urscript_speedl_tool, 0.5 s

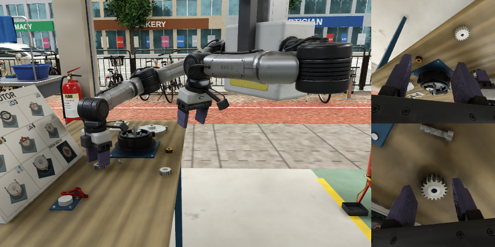R -294 370 869, 0 100 0, 76 0 -65, 54. L 15 229 841, -15 97 20, -79 0 -61, 60. Base. Camera 399, 0 27 96, 100 1 0

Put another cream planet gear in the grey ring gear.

speedl(in_tool([-0.001, 0.002, 0.010, -0.01, 0.00, 0.02]), a=5) # right
rq_move(218) # right
speedl(in_tool([0.000, 0.000, 0.000, 0.00, 0.00, 0.00]), a=5) # left
rq_move(93) # left
set_base([0.000, 0.000, 0.000])
